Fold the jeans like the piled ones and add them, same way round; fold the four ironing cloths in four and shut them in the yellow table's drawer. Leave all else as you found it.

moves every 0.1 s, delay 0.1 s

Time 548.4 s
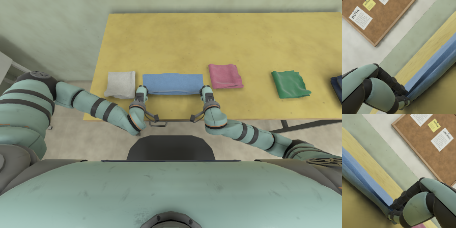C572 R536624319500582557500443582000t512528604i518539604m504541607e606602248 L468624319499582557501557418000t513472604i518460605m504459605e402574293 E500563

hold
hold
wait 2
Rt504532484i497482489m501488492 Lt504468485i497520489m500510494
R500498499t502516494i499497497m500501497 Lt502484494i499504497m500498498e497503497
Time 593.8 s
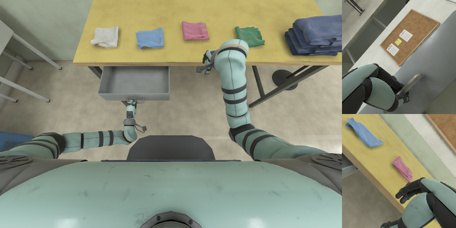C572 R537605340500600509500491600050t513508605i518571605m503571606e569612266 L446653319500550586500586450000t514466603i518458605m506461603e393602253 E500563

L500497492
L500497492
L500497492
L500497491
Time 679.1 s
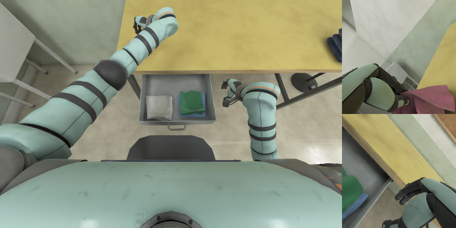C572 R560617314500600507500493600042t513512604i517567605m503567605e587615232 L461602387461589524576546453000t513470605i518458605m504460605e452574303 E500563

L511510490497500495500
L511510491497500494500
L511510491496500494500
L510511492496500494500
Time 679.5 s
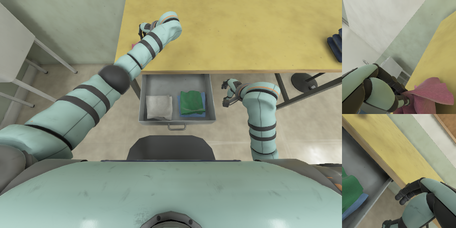C572 R560617314500600507500493600042t513512604i517567605m503567605e587615232 L466607383468593520579538451000t513470605i518458605m504460605e454576301 E500563

L510511494496500494500
L511511495496500493500
L510511495496500493500
L509511496496500494500
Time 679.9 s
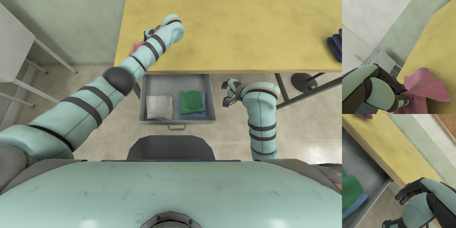C572 R560617314500600507500493600042t513512604i517567605m503567605e587615232 L472613380477596514582527449000t513470605i518458605m504460605e457577300 E500563

L509511497496500494500
L508512498497500494500
L507512499497500494500
L506511500497500495500
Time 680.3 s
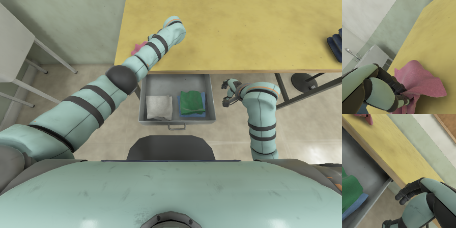C572 R560617314500600507500493600042t513512604i517567605m503567605e587615232 L476619379486599509584517448000t513470605i518458605m504460605e461575300 E500563

L505509500498500495500e508485504
L502505499e503489503
Le501496501
hold
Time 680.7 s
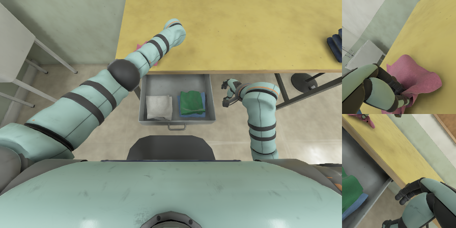C572 R560617314500600507500493600042t513512604i517567605m503567605e587615232 L479624380492600505585510448000t513470605i518458605m504460605e463570301 E500563

hold
hold
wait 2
L498498497499500500500
hold
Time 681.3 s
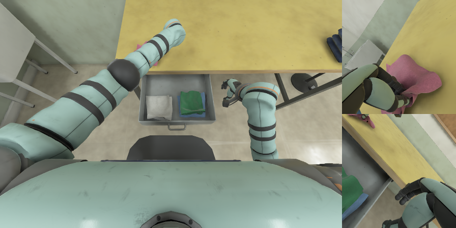C572 R560617314500600507500493600042t513512604i517567605m503567605e587615232 L479624380492600505585509448000t513470605i518458605m504460605e463570301 E500563

hold
hold
L500499497t504469484i497520489m500508495
L501500496t502487494i499503498m500495499
L501500496t500509499i500482501m500484500
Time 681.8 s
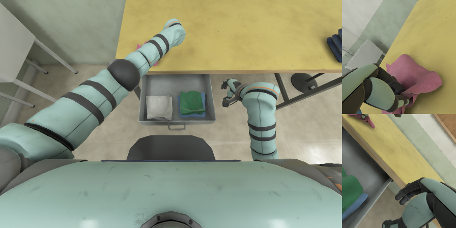C572 R560617314500600507500493600042t513512604i517567605m503567605e587615232 L479624379492600504585509447000t513470605i518458605m504459605e464570301 E500563

L501500497t500518500i500478500m500479501
L501500497t500522501i499477499m500482500e499499501
L501500496t500514501i499486499m500487500e498499502
L501500497t500505500i500495500e500497500
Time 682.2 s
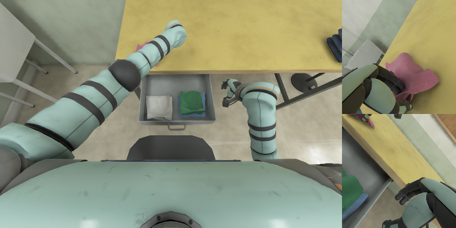C572 R560617314500600507500493600042t513512604i517567605m503567605e587615232 L480625379492600505585509447030t513482604i518439606m504441606e464570301 E500563

L502499497m500497500e502496499
L502500496i500501500e502498499
L501499496e501499499
L501498496e501499500
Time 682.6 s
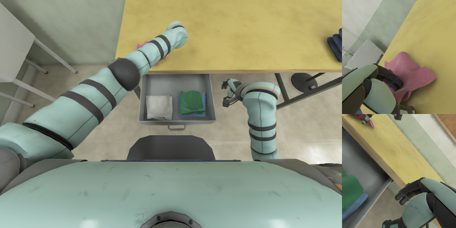C572 R560617314500600507500493600042t513512604i517567605m503567605e587615232 L482626378492600505585509447041t513487604i518434606m504434605e464570301 E500563

L501499496e501498500
L501499497e502498499
L501498497e502499499
L501498497e501499498
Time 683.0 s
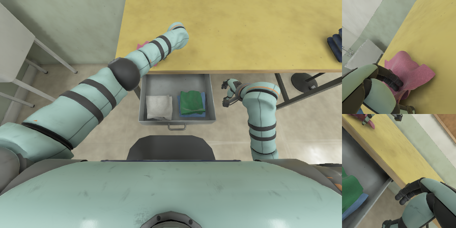C572 R560617314500600507500493600042t513512604i517567605m503567605e587615232 L483626377492600505585509447040t513487604i518434605m504434605e464569301 E500563

Le501500498
hold
hold
hold
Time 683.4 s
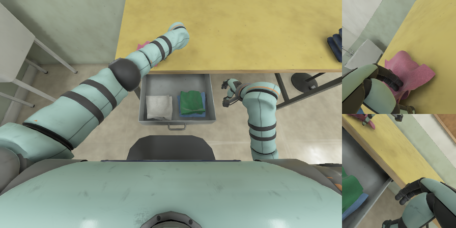C572 R560617314500600507500493600042t513512604i517567605m503567605e587615232 L483626377492600504585509447040t513487604i518434605m504434605e464570301 E500563

R497496501 L500490497
R495494503 L501481497
R493493505 L500478496
R490491507 L499477495500501500500
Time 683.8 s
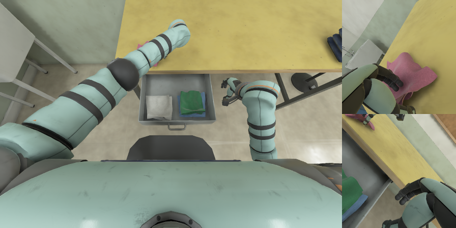C572 R559616315500600507500493600042t513512604i517567605m503567605e586615234 L484622376492600504585509447040t513487604i518434605m504434605e463570302 E500563

R486490509 L495478495500504500500
R483489511 L491480494501508500500e474510502
R481489512 L488483493501511500500
R481490511501500500500 L486486493500513500500
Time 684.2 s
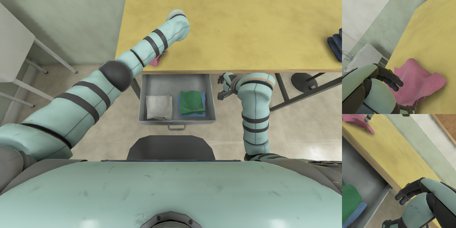C572 R554613319500600507500493600042t513512604i517567605m503567605e581617242 L482613375493600506581509442040t513487604i518434605m504434605e454574302 E500563

R482492509 L486489494500514501500
R483492509501500500500 L486490494500514501500
R485493509 L486492494500514500500
R486494509 L485494495500515500500
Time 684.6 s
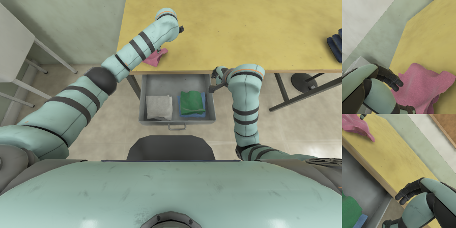C572 R546609324500600508500492600042t513512604i517567605m503567605e574617251 L476608372493599508567510426040t513487604i518434605m504434605e440579301 E500563

R486495508501500500500 L485495495500515500500
R486496508e496497513 L485496495500515500500e467497497
R487496508e503495515 L485497495500516500500
R487496508e506493516 L485497496500516500500
